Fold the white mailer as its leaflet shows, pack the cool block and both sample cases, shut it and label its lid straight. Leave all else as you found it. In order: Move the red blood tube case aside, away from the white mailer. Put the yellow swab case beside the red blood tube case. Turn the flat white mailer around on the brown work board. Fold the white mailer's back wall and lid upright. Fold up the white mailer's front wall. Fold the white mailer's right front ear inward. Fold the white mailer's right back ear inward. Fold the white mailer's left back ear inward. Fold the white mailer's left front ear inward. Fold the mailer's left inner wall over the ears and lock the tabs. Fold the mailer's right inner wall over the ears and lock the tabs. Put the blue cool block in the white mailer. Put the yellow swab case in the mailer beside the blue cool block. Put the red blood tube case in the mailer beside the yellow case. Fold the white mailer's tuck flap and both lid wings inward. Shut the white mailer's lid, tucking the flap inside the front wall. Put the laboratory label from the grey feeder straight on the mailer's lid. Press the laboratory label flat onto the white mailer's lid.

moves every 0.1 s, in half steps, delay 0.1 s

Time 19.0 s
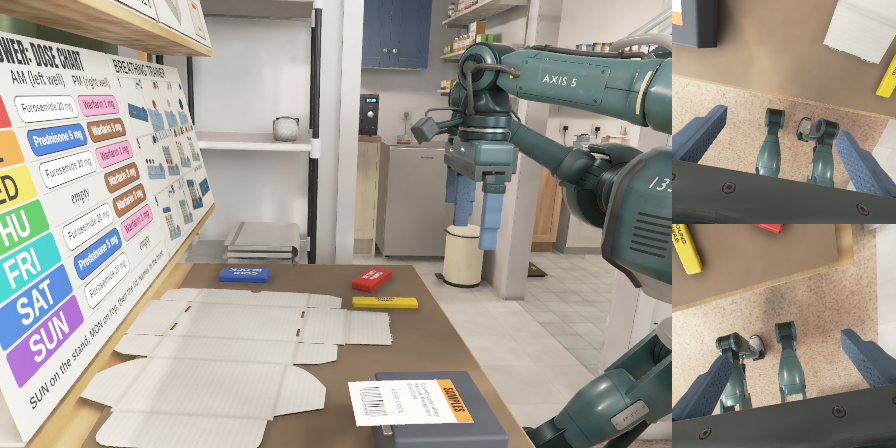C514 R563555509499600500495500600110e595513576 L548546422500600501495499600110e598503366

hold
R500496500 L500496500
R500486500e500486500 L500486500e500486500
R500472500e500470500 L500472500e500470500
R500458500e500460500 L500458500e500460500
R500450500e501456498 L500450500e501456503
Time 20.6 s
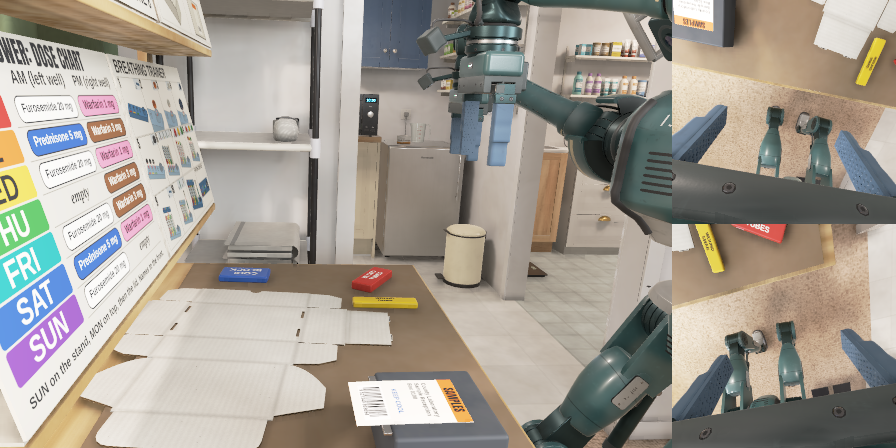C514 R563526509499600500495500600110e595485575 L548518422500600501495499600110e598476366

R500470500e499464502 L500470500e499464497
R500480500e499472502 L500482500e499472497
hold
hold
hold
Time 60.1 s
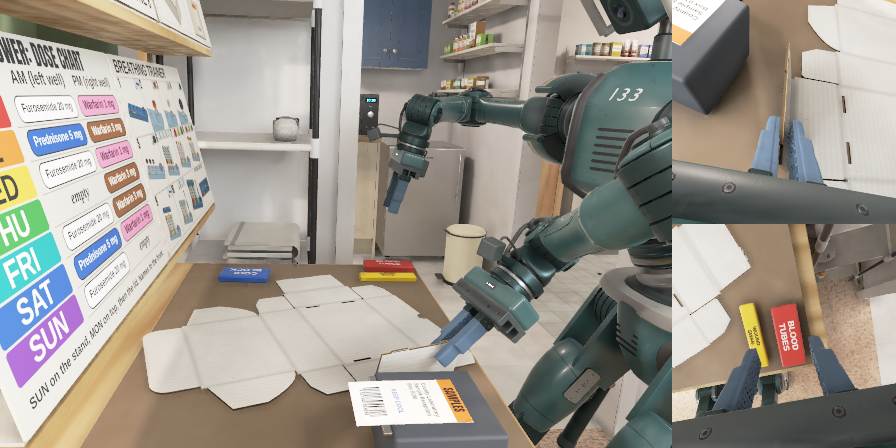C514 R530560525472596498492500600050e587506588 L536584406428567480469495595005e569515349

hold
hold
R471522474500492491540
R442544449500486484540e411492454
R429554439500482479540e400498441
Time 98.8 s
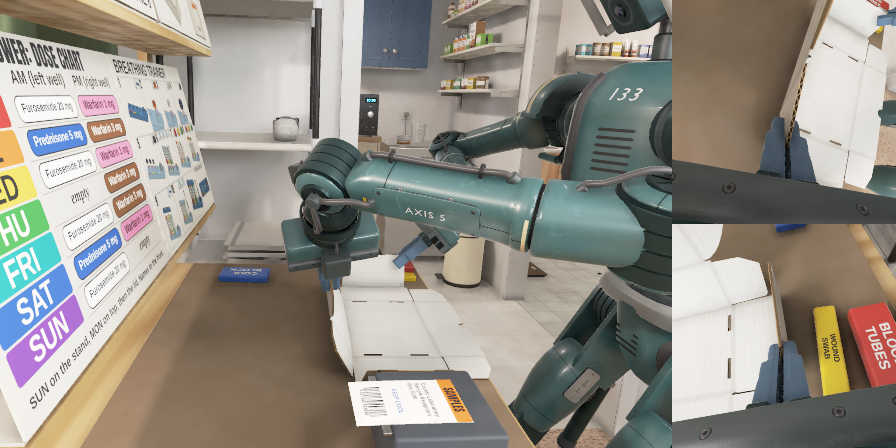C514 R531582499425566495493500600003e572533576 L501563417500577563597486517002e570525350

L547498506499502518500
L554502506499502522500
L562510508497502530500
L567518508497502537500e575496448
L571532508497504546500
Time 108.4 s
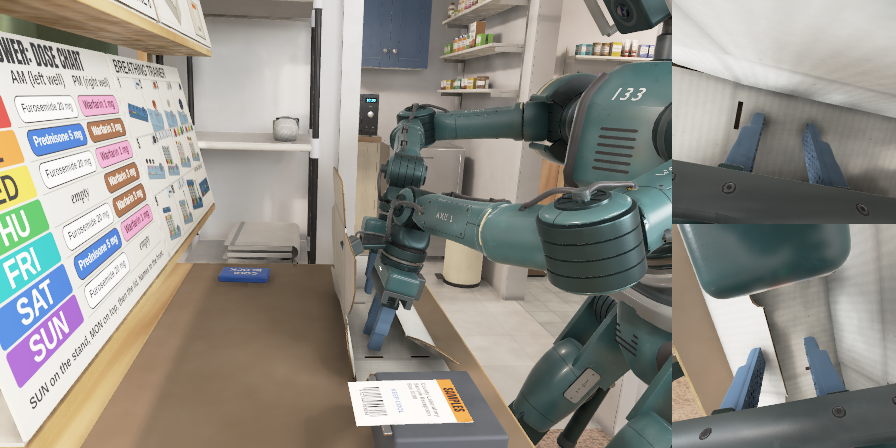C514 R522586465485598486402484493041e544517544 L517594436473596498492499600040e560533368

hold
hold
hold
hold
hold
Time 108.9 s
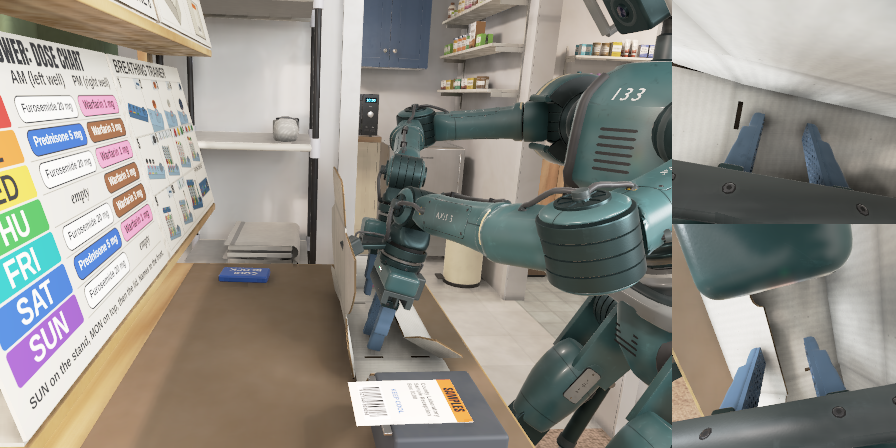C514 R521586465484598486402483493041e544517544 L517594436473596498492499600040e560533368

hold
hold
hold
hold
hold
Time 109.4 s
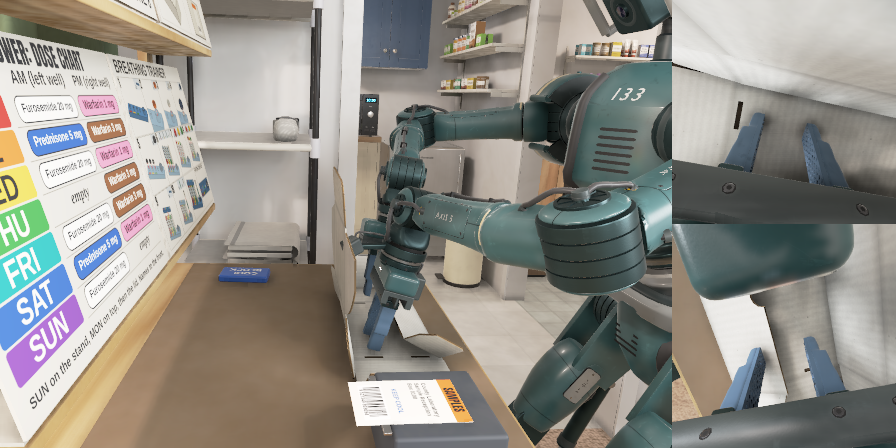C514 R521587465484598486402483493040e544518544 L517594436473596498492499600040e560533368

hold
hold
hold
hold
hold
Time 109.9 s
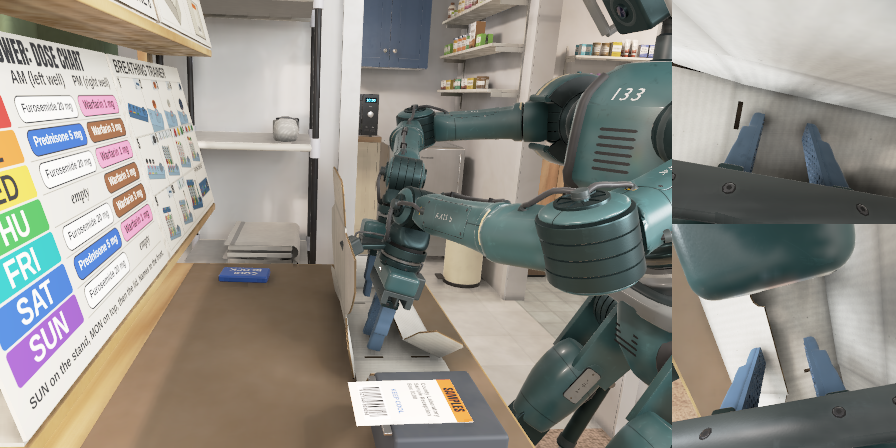C514 R521587465484598486402483493040e544518544 L517594436474596498492499600040e560533368

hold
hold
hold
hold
R496500500
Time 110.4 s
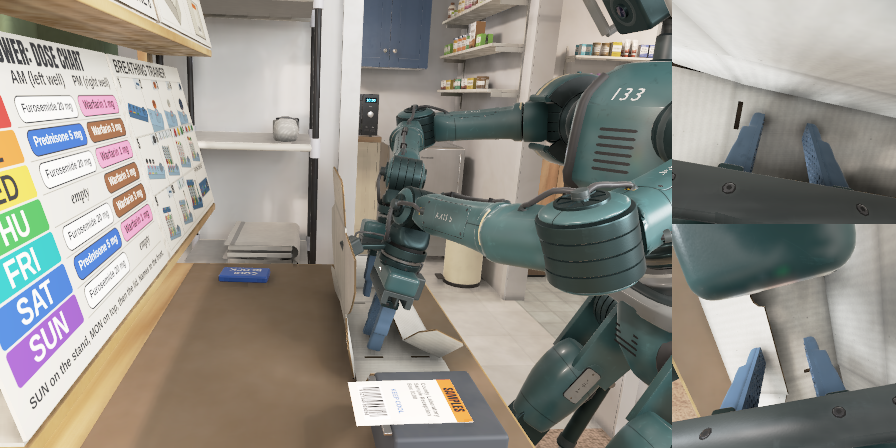C514 R521587465484598485402483493040e544518544 L517594436474596498492499600040e560533368

R502486501498498503500
R512474502498498512500
R523470504499500522500
R532476504500500525500
R536484505498500524500
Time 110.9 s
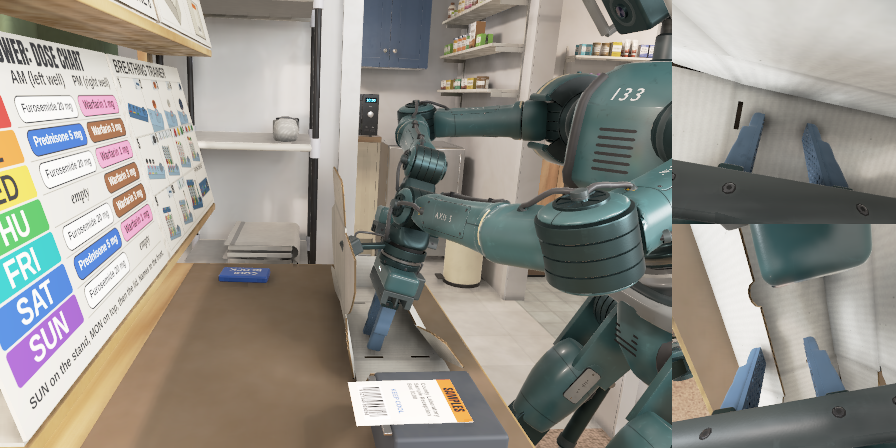C514 R527580465470594484405469493040e545515547 L517594436474596499492499600040e560533368

R536490505497500521500
R534496505497500517500
R530504503e500504496
R530508503500504500500e498502496
R529496510495524493500e499504497
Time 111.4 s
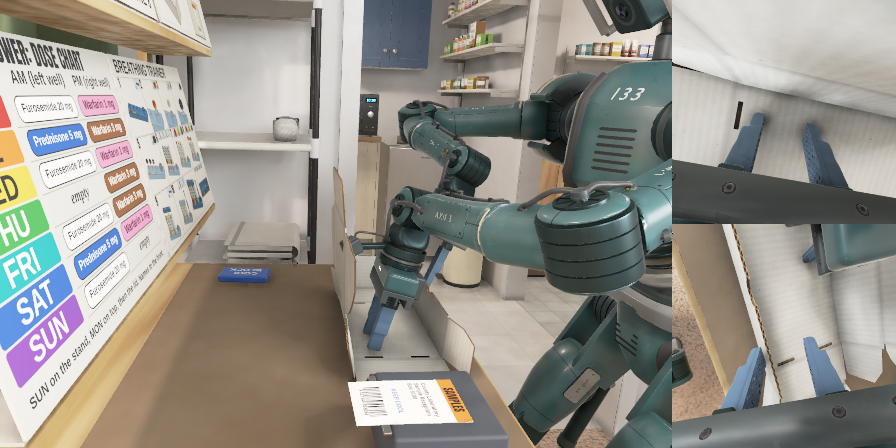C514 R537578466459590483410457494040e546515547 L517594436474596499492499600040e560532368

R530484517487544486460e504508509
R525484526485554482500e509510517
R522494533483556481500e516512525
R522506538483556481500
R518512540485556482500
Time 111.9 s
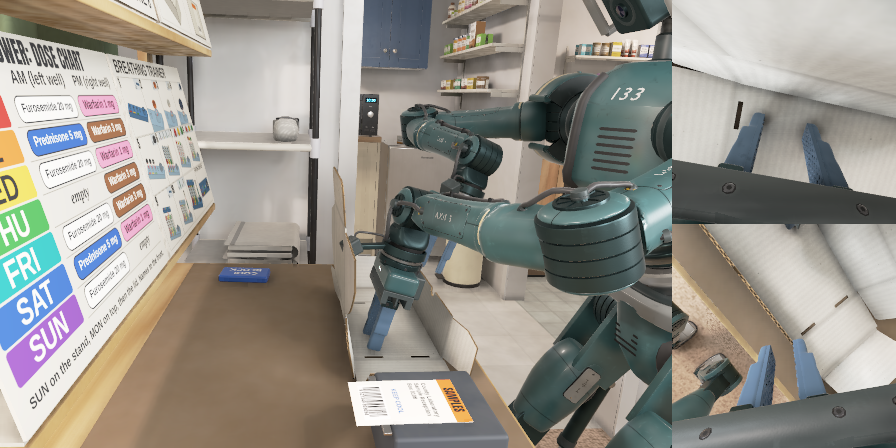C514 R545576474466593488414474543011e549518553 L517594436474596499492499600040e560532368

R514518540485556482500
R512522539485556482500
R511528534485554482500
R506534526483556481500
R500540516483556481500
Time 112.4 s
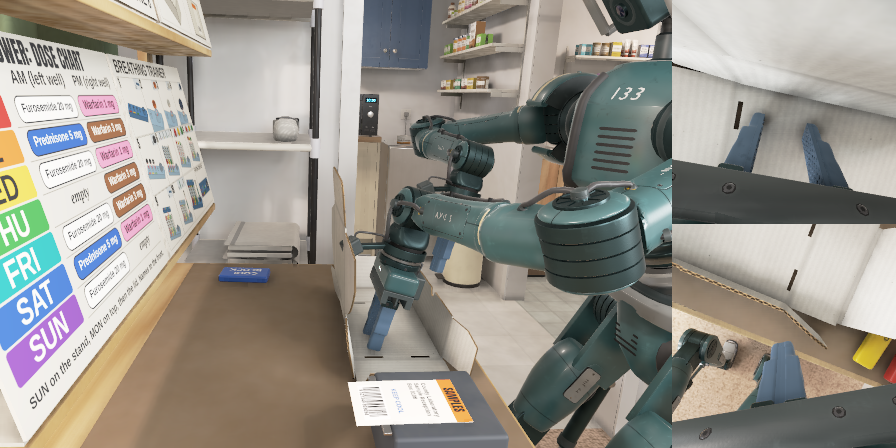C514 R549582484476596489446496584000e558525564 L517594436474596499492499600040e560532368

R495546509485556482500e521524516
R493546501485556482500e516524509
R487544502485552482500e517524510
R470524517490532485500
R452504532495510485500
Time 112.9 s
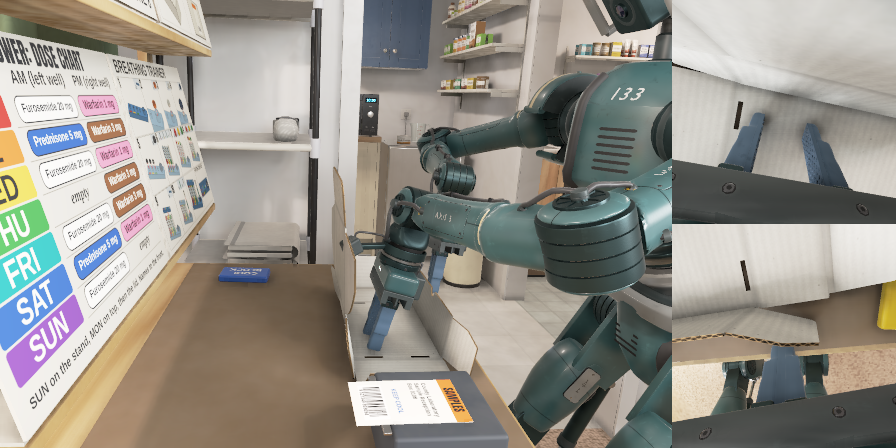C514 R546592487485598485490514599000e563531568 L517594436474596499492499600040e560533368

R444494526498500487500
R444494510500498488500
R442494492499498490500
R445496480499500490500
R453496469497500489500
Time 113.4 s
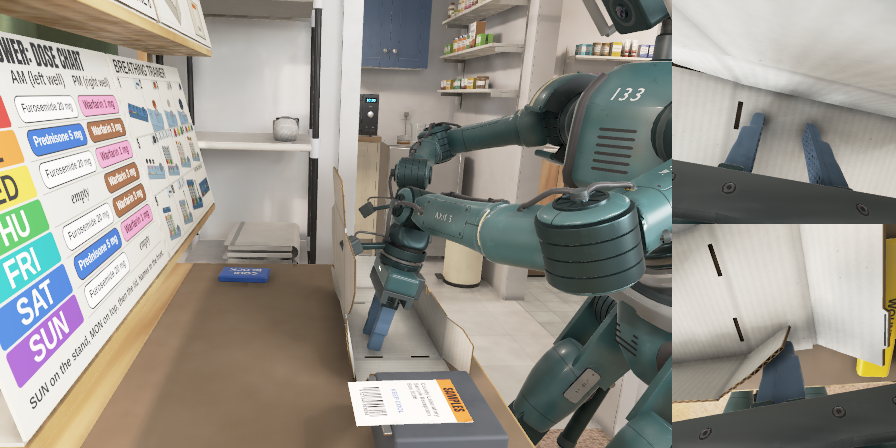C514 R532590488496598483491517598000e560528566 L517594436474596498492499600040e560533368

R463496460495500488500
R476498454492500486500
R486500453492500486500e475502463
R496502454493500484500
R504502456496500484500
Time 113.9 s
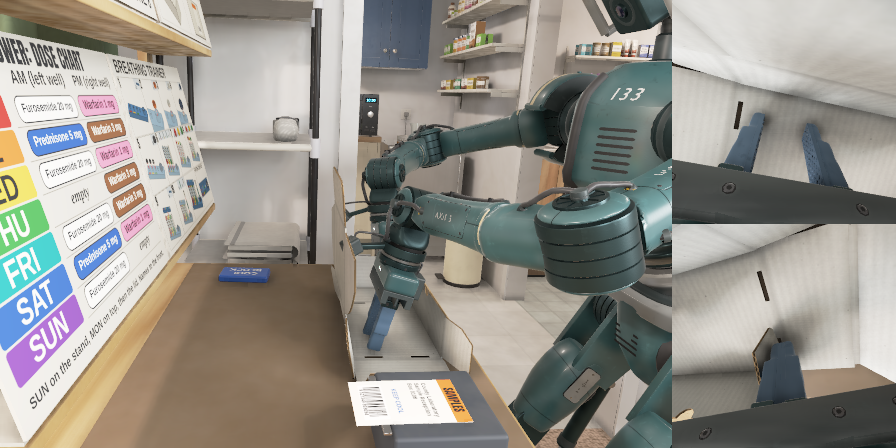C514 R527589477509597477494524597000e553529556 L517594436474596498492499600040e560532368

R513504461497502485500
R518504469497502485500
R520506477498500487500
R519506483498500487500
R510506490
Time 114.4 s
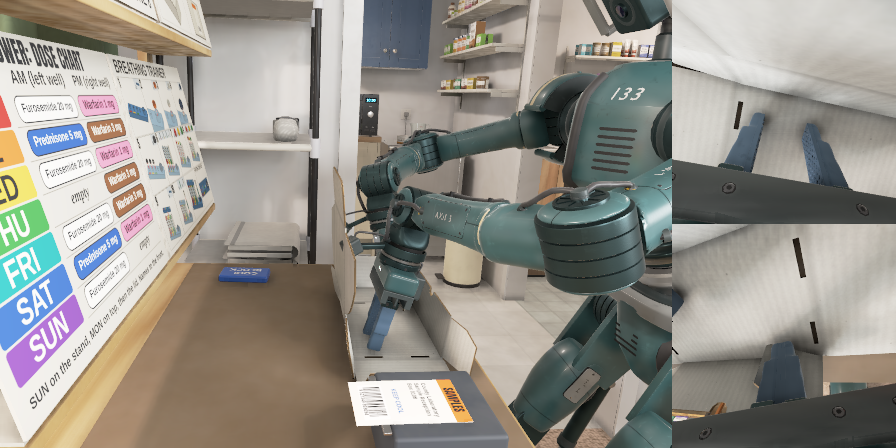C514 R532590469522594475498526596000e551532550 L517594436474596499492499600040e560533368

hold
hold
hold
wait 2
R496506500
hold
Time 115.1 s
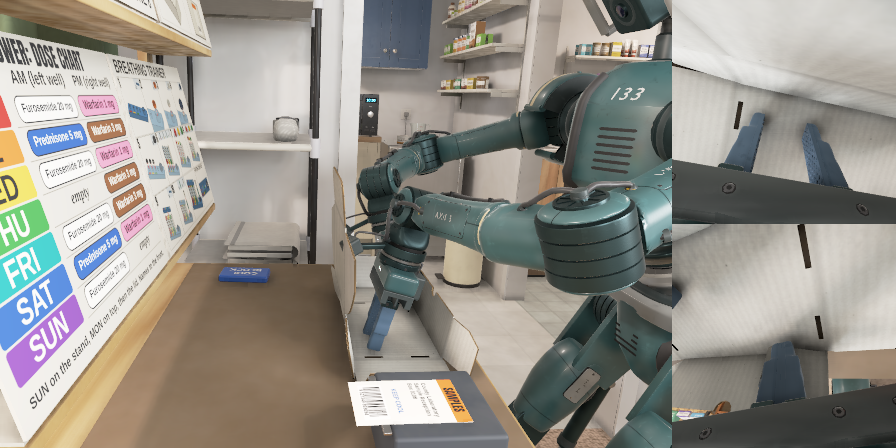C514 R532590468522594474498527596000e551532550 L517594436474596499492499600040e560533368

hold
hold
R496504500500500500500
R486500508501500505500
R477498517500496512500
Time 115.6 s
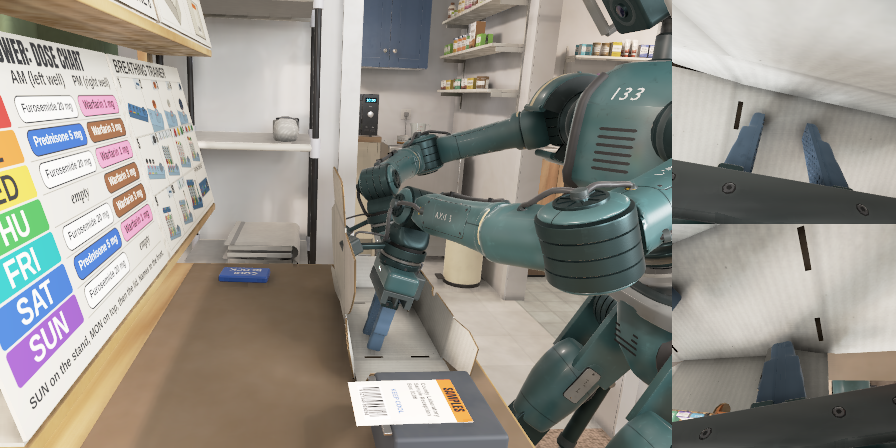C514 R531590469521595475498526596000e551532550 L517594436474596499492499600040e560533368

R476494526495478520500
R482490531491460527500
R486488533492454530500
R487488532489452531500
R485486531489452531500
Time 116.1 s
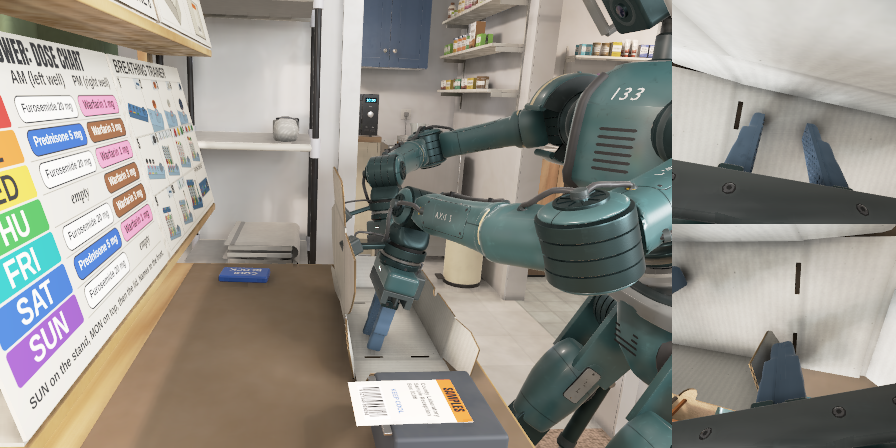C514 R527587477505596473459527587000e555529559 L517594436474596499492499600040e560533368

R484486532490452529500e526482543
R485486531490452529500e529482542
R486488529489452531500e531486538
R481486529489452531500
R480484528489452531500
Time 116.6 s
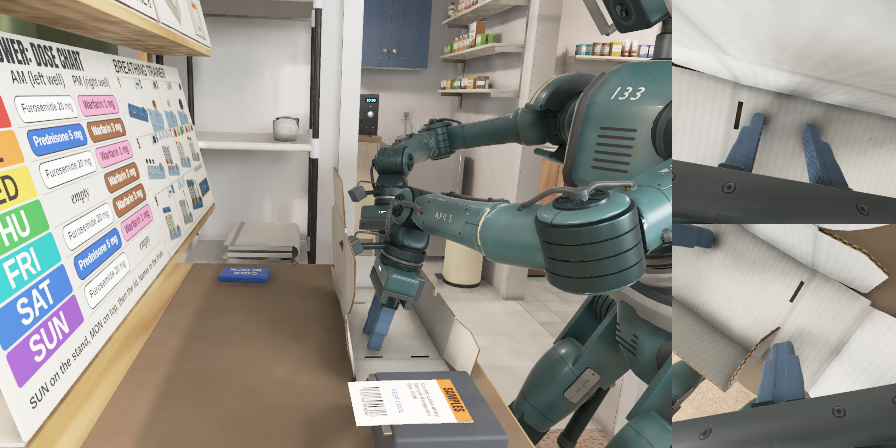C514 R524582486491593463419514556000e564525571 L517594436474596499492499600040e560532368

R477484524490450529500
R475482520489450531500
R472482516489452531500
R469480514491452532500
R468480512491450532500
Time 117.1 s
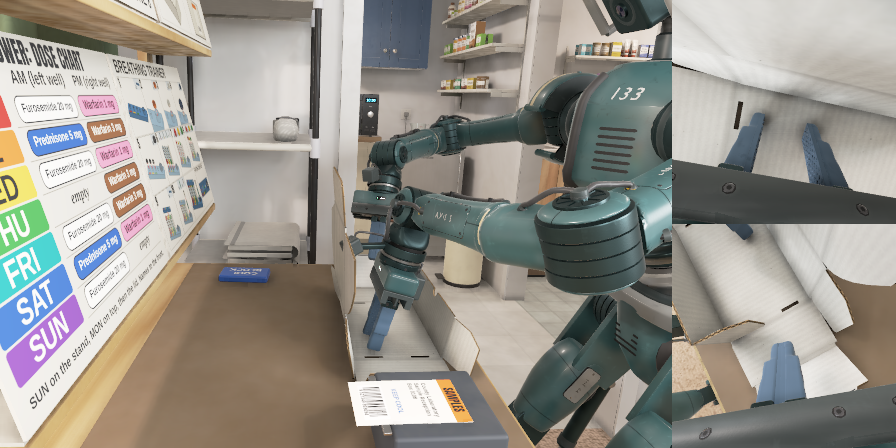C514 R518576491484585450401489513000e571524578 L517594436474596499492499600040e560532368

R464482511490454529500
R437492515493472517500
R409504515497490505500
R404516503e450508455
R411526491
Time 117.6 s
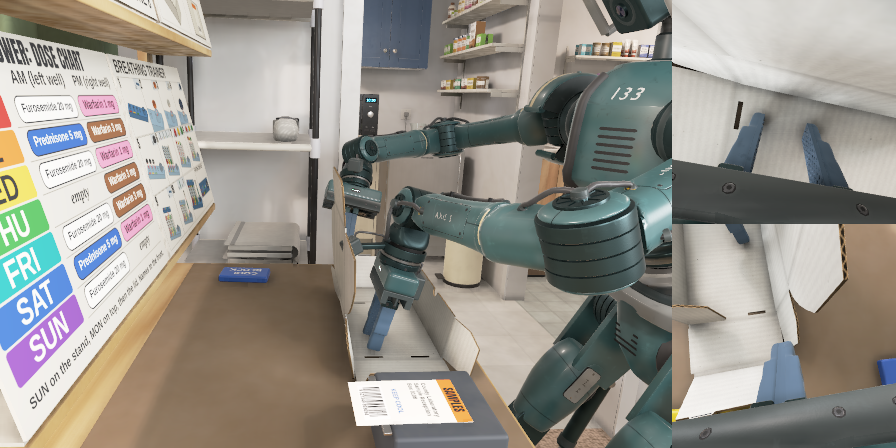C514 R500575495485580442403476492000e566525572 L517594436474596499492499600040e560532368

R433542480
R456554473
R480552470
R500542472
R520522489
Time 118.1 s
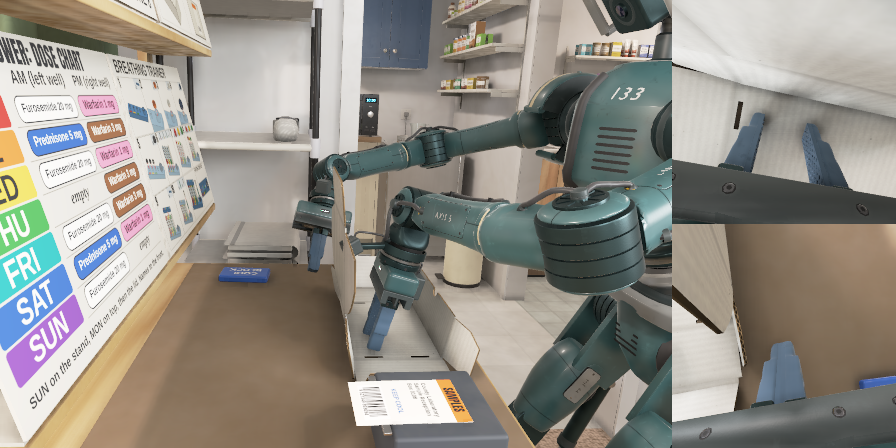C514 R491586488485580443403476492000e558531562 L517594436474596499492499600040e560532368

R538504506
R552494514496504500500
R557492509493512496500e541486549
R551500499500532488500
R541506489506550481500
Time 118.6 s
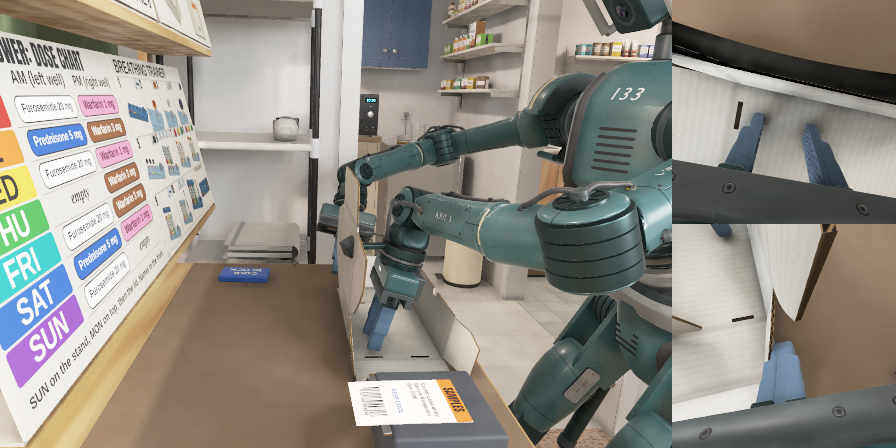C514 R504585490480580443402479505000e566529572 L517594436474596498492499600040e560533368

R538510482510560478500e502500501
R536512472510568471500e495536481
R532516463505576464500e488562461
R525518457501582462500e479560449
R516520452495584465500
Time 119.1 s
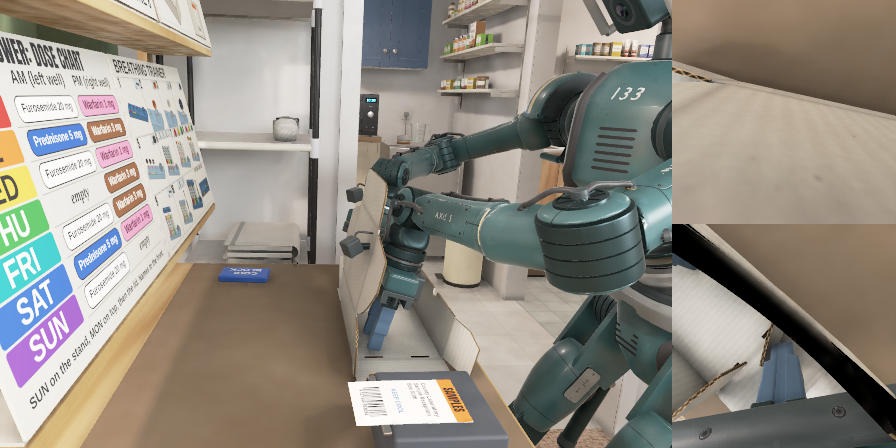C514 R514587482473589464424503564000e565537566 L517594436474596499492499600040e560532368

R506518453489582471500
R499512453483580477500
R491506456482566483500
R483506461487544490500
R478506469492524498500
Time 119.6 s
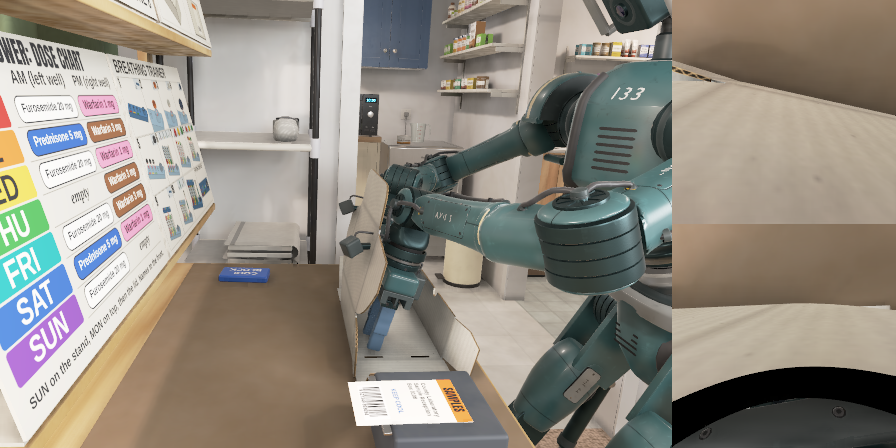C514 R514589470469590470479524595000e560547554 L517594436474596499492499600040e560532368

R479506476496508502500
R484506484
hold
R496504500500500500500
hold
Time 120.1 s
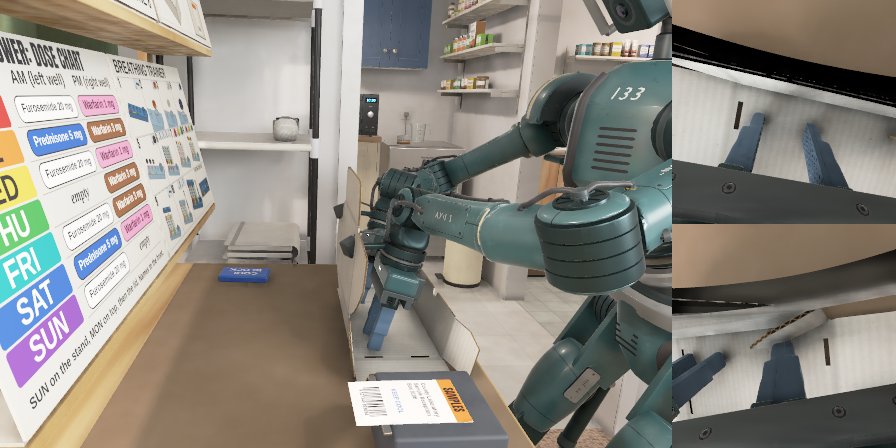C514 R511590466466589470482526595000e559548551 L517594436474596499492499600040e560532368

hold
R499504502
R506502510499500497500
R513500521500500491500
R518498533506502478500
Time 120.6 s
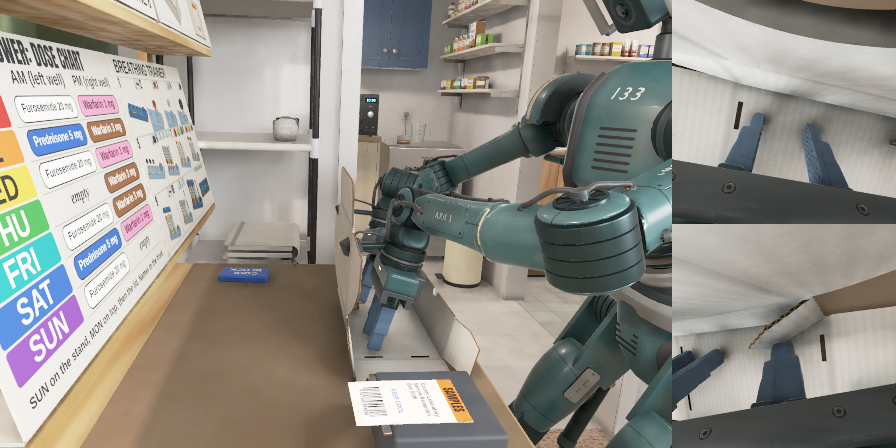C514 R513589469469590470483526595000e560548553 L517594436474596499492499600040e560532368

R520494537511502469500
R520494537507502479500
R523498536 L504534498
R532498529e519488536 L504516498
R531496518504500500500 L504492498502502497460
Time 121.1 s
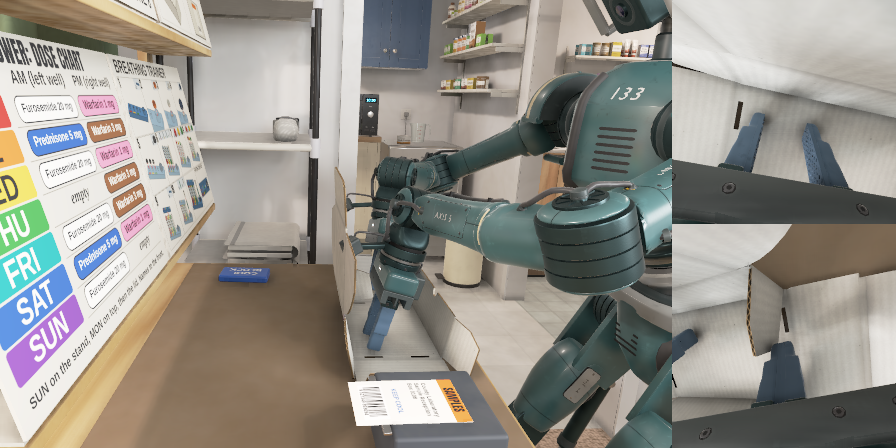C514 R520588478481595474488524596000e562544559 L517594436474597498492500600040e560532368

R513502501527506506500 L508452491510502494500
R496510484546510512500 L508418482516508496500
R489510464535508511500 L509428475511532501500
R494514450515504506514 L509454473503556511500
R496512450 L507468472498566515500
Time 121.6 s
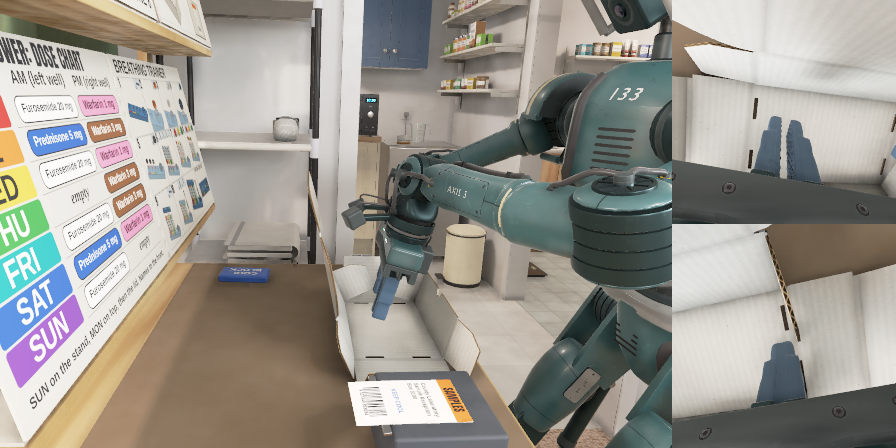C514 R521590472475597498493500600001e554545545 L519579431475596512516492598000e566526356

R493510455500500500539 L506472469497568517500e537472447
R481512473 L504480465499568518500
R468516491 L504488461497568517500
R468520500 L502494460497568517500
R476524502 L501498457498568515500
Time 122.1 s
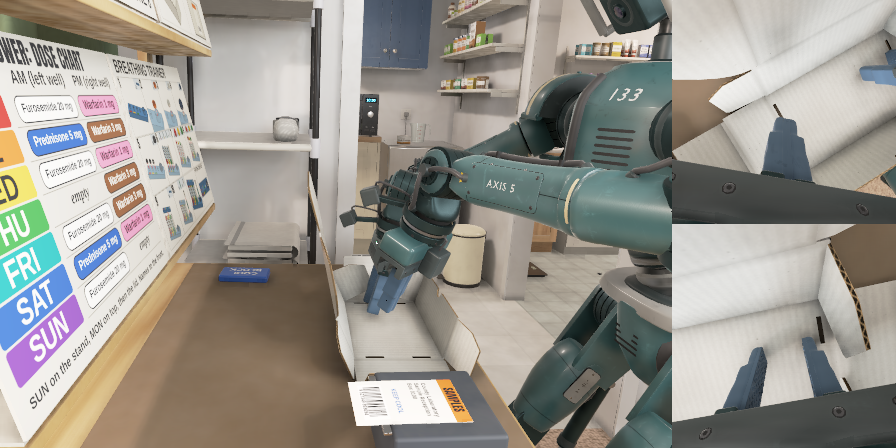C514 R515593466475597499493500600040e552546538 L520574421472592528572501569000e577521343

R488522500 L500502456498568515500
R494524503 L500506456497568517500
L498508455497568517500
L491506456498564515500
L455506458499540511500
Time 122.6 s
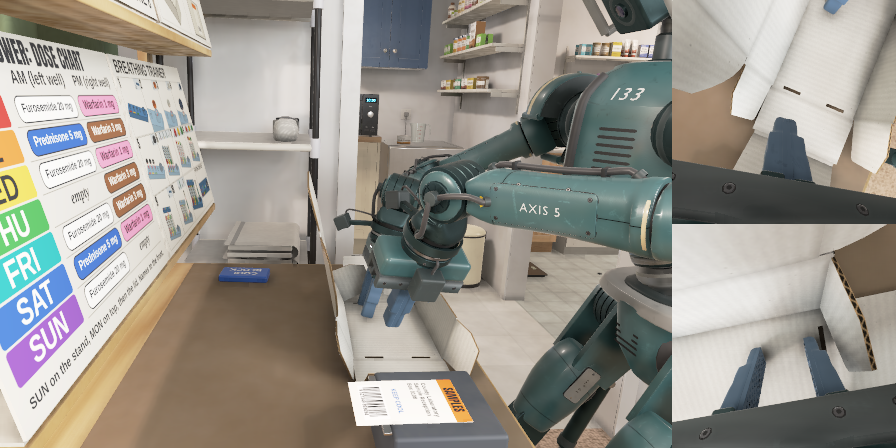C514 R514594466475597498492500600040e552546537 L520574409480588542598516514000e587521336

L420508466498514503500e464502523
R495524501 L407516482e447504537
L411528495
L431542509500500500500
L452550519
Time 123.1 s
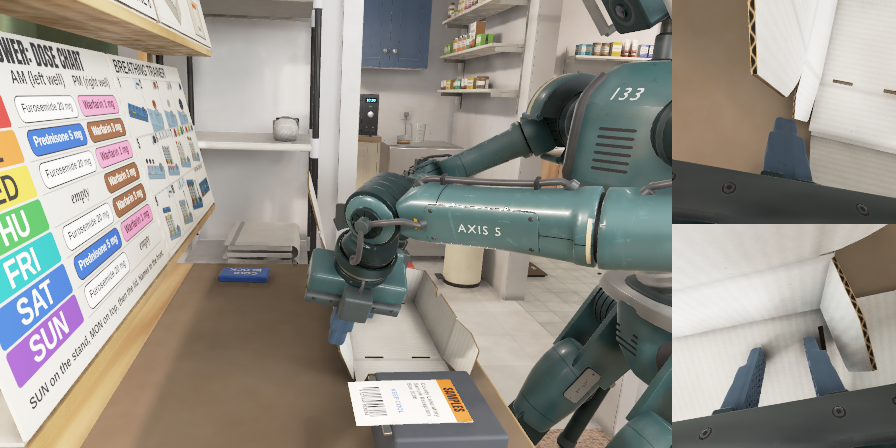C514 R514594466475597498492500600040e552546537 L499579405482588544598517507000e575524346

L474544525
L492530526
L517514514498500503500
L538500501501498507500
L555494501504496509500
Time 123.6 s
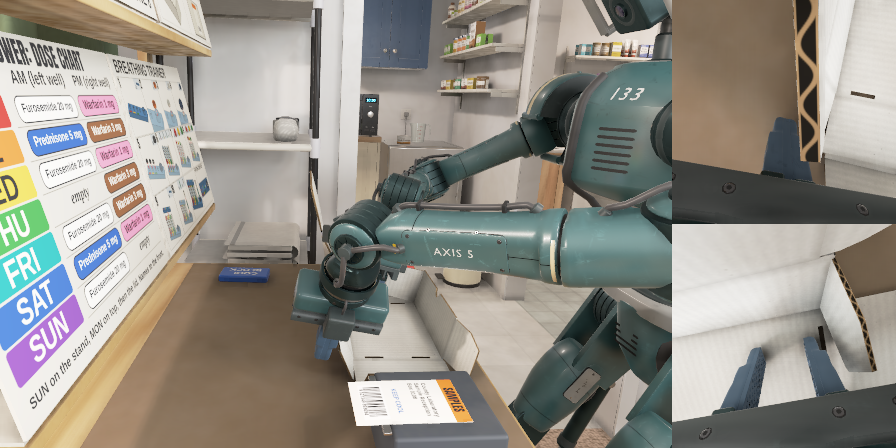C514 R514594466475597498492500600040e552546537 L501585409479587544598520508000e575527346

L561492502508488507500
L558502512512462495500e546490464
L549512523513438485500e530500480
L539516536512426475500e511528501
L531520547508422466500e486548524
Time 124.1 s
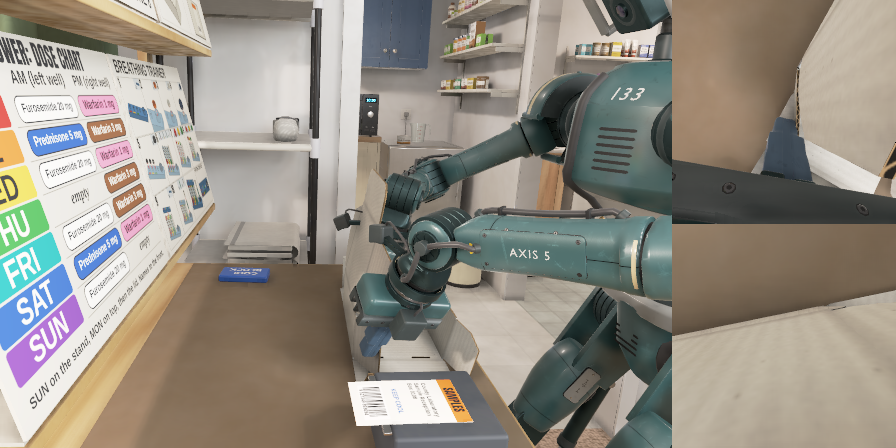C514 R514594466475597498492500600040e552546537 L516585413467585540587511549000e586528338

R495524501 L521524549506420462500
L511526550508418466500
L502522549514416471500
L494514547520420477500
L485506542522430485500
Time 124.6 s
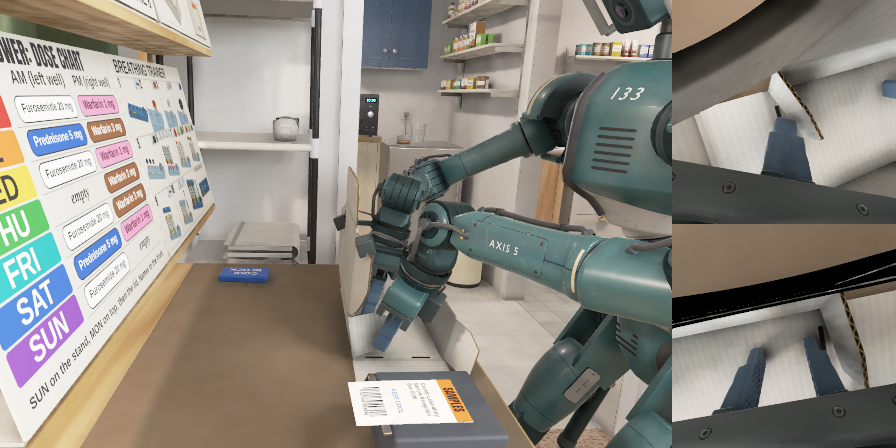C514 R514594466475597498492500600040e552546537 L519590426468591527529483594000e578539349

L479506537517450491500
L476506530511470497500
L475506523503486502500
L480504514
L487504506499500502500
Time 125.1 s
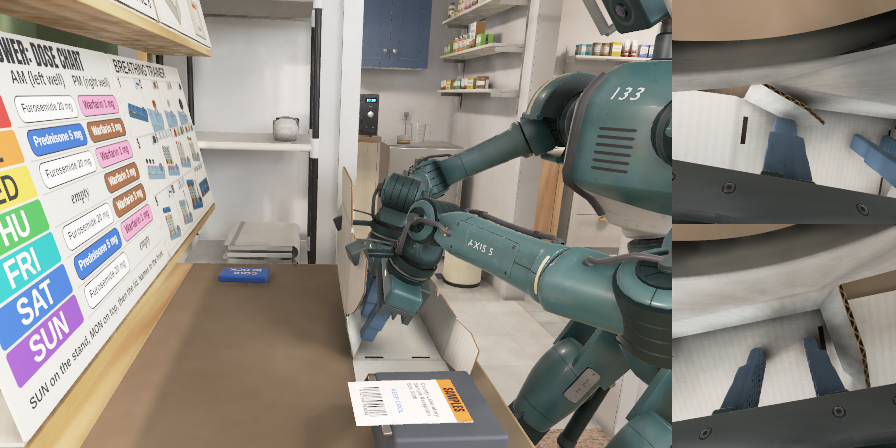C514 R514594466475597498492500600040e552546537 L514591434463590525502474597000e574543356

hold
hold
hold
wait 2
L497504498
hold
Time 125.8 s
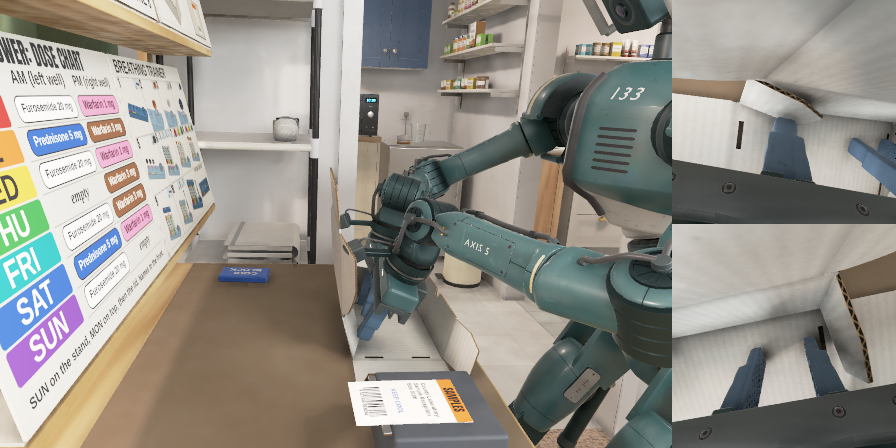C514 R514594466475597498492500600040e552546537 L513591434463589525503474597000e574544357

L496504500
hold
hold
L508500491501500498500
L518498480502500492500
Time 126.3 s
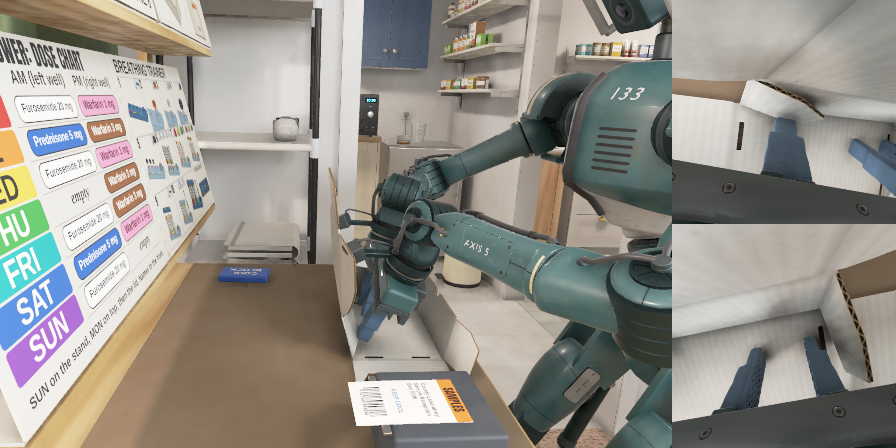C514 R514594466475597498492500600040e552546537 L514591433463590525503474597000e574543356

L525498473498500478500
L527496469494498469500
L529494466495498476500e503478483
L530496467
L534496476
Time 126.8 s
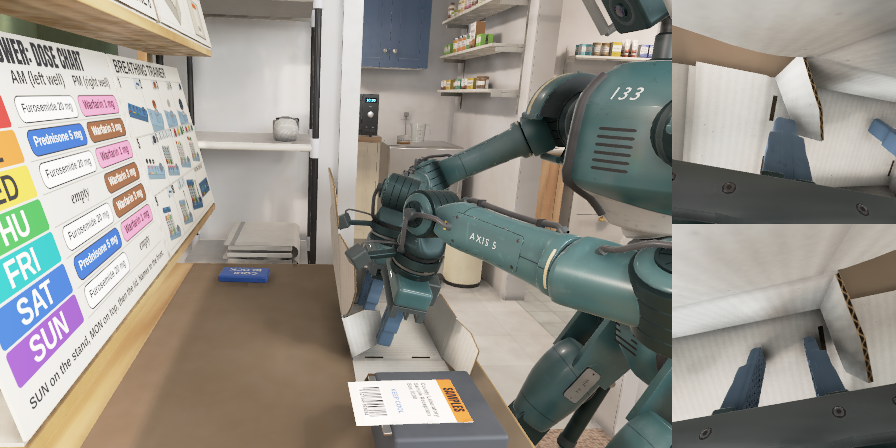C514 R514594466475597498492500600040e552546537 L522589425479595523498476597000e577539350

L538488485
R494524506 L540456490499498497500
R494524510 L545426493496498495500
R494524515 L569436500493500496500
R494524519 L592472504493500496500
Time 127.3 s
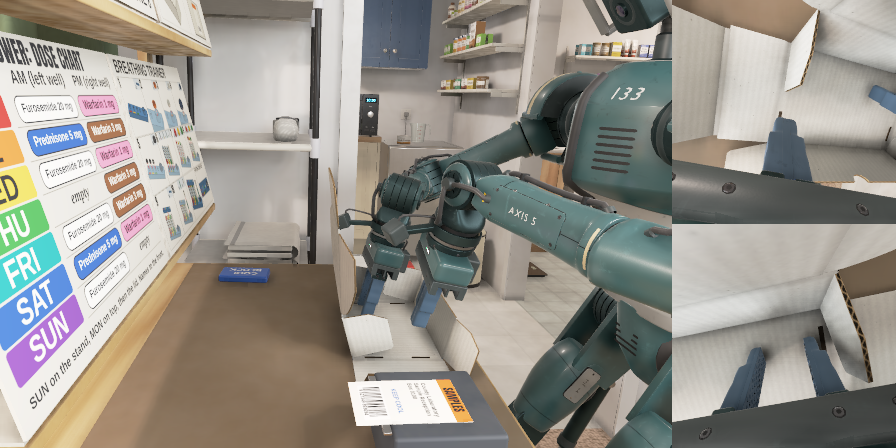C514 R514594466475597497492501600040e552546538 L537576422480596520497479598000e581534345

R493524524 L590518508493498496500
R494524522 L575556510493498496500e513522501
R495526520 L540588511493498496500e508532509
L511612504493500492500
R496504500501500498500 L488502500500500500510
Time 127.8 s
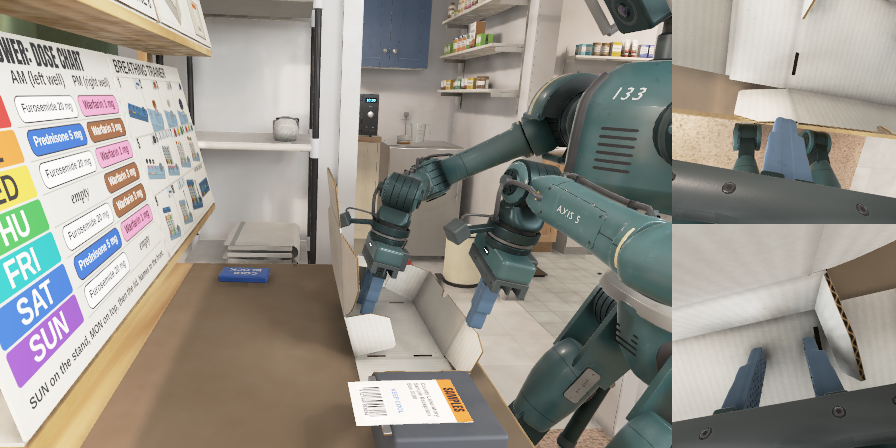C514 R514594468474596497492501600039e553546539 L552580424479596516496483598000e583536343

L493502501500500500505
hold
hold
hold
hold
hold
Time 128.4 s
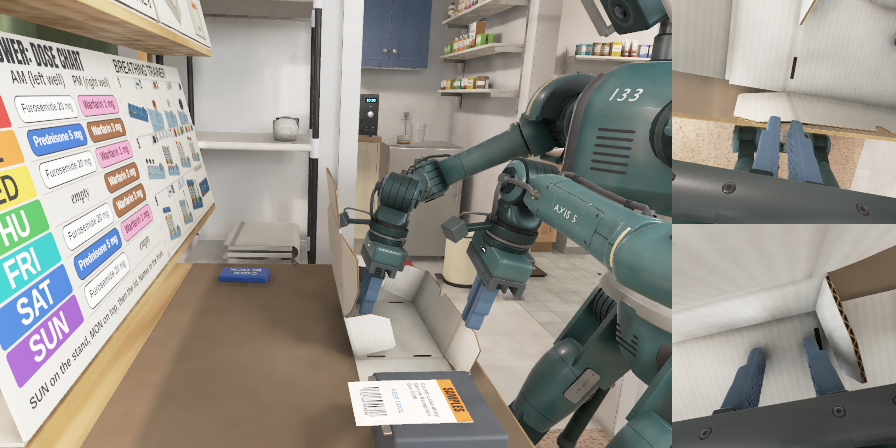C514 R514594468474597497492501600040e552546539 L551580424478596516496483598009e583536343

hold
hold
R499508502 L506496501
R499510502 L515490502
R499510506 L523500499498498496500
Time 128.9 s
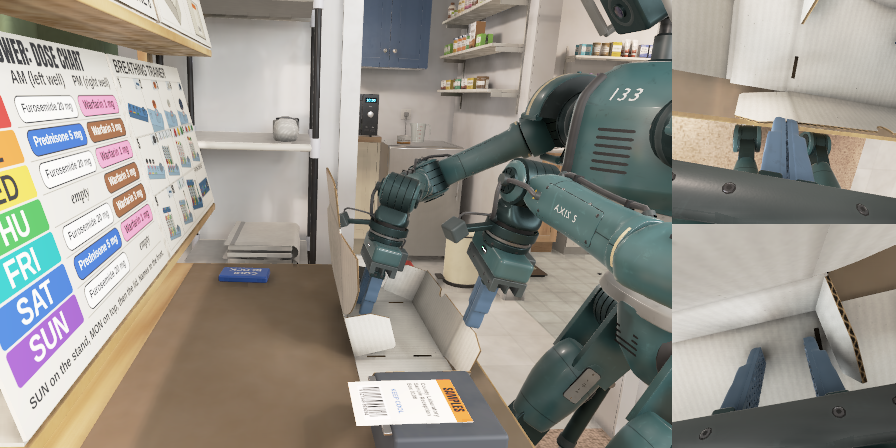C514 R514594468474597498492500600040e552546539 L553579424479596516496483598000e583536343

R499510511 L524518498495496493500
R497510517 L515544495495498493500
R498512520 L500560491
R499516513 L488558489
R500520509 L477548487
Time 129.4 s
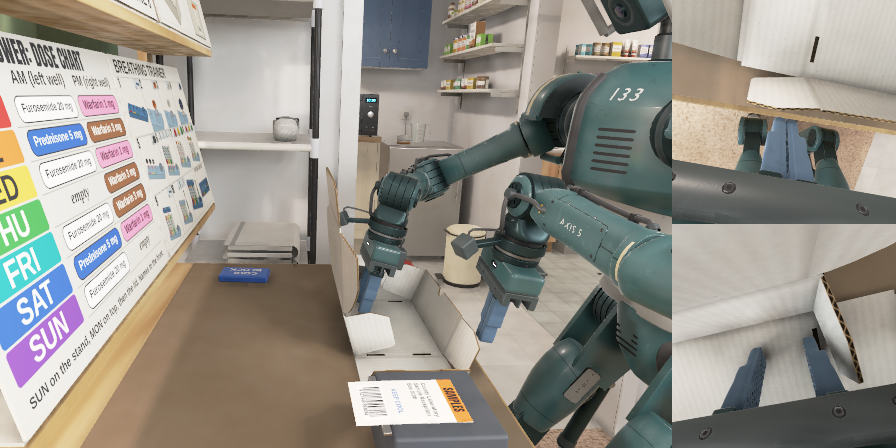C514 R513594470474596497492501600039e553546541 L556588422483598513494486599000e586540343

R501524507 L465528485503500495500
R501526507 L453510482503500490500
L447498484504500489500
L445492487504500489500
L444488498503500490500
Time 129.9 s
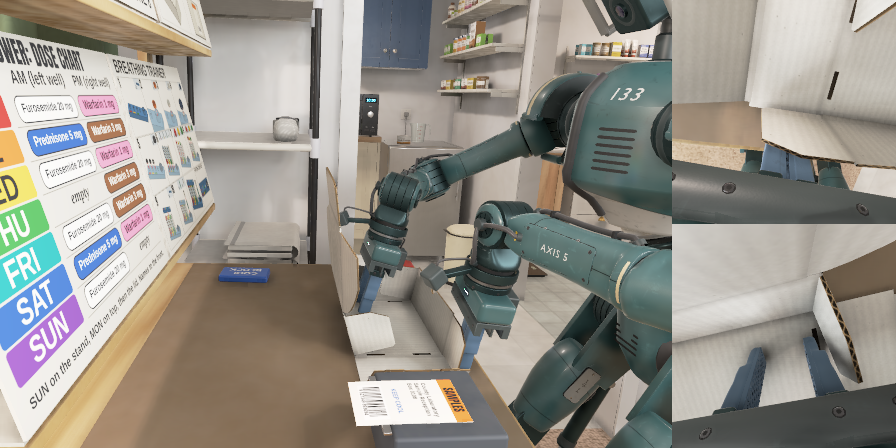C514 R513594470473596497492501600039e553546541 L546593418490598515493484598000e585538343

L444488510502500492500e463492525
L451490525503500490500e461496528
L460492535507500488500e462502534
L470494540510500487500
L479498545510500487500
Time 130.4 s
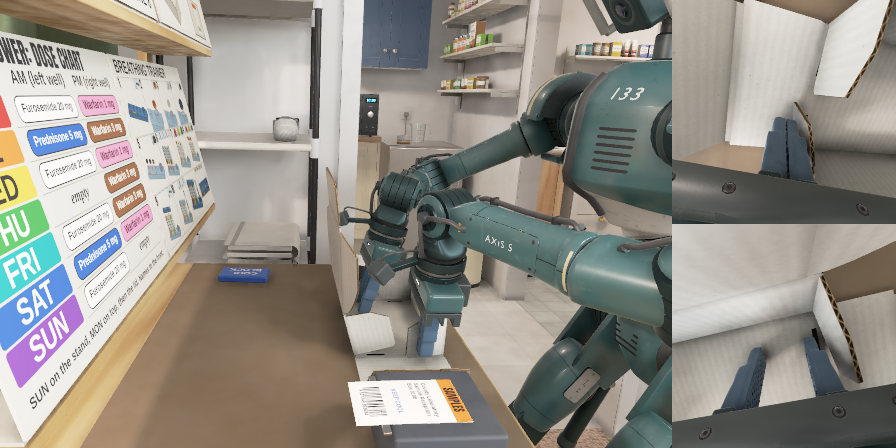C514 R513594470473596497492501600039e553546541 L533590423500598520491480598000e575538351

L489500547510500487500
L499502546508500486500
L507506541506500485500
L512506535504498484500
L516506528503498486500
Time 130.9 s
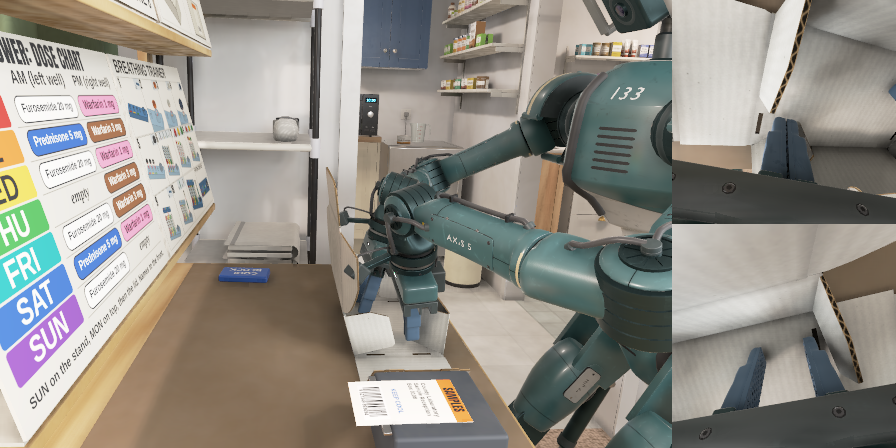C514 R513594470473596497492501600039e553546541 L533590435513595527488474596000e570541360

L516506521503500490500
L509506512
L502504504501500498500
hold
hold
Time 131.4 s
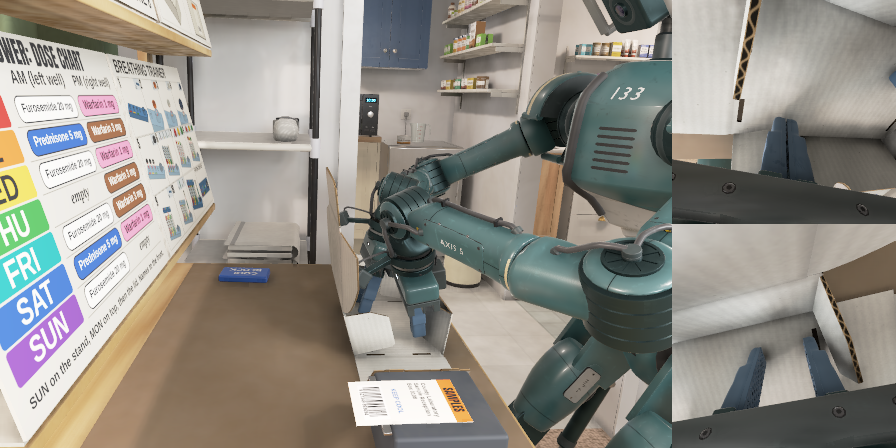C514 R513594470473596497492501600039e553546541 L536591439518594529486473595000e569543361

hold
L487500486497500505500
L476498473496500511500
L473496471495500513500
L470494476496500511500
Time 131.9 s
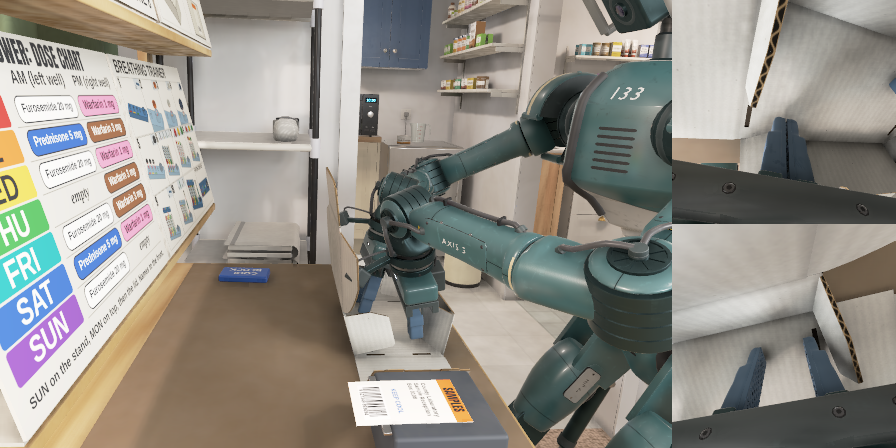C514 R513594470473596497492501600039e553546541 L533590435513595527488474596000e570541359

L460494489497500510500
L455486498498500508540
L481454496495498513540
L510426483493496521540e504458468
L514424455491496525534e522456448
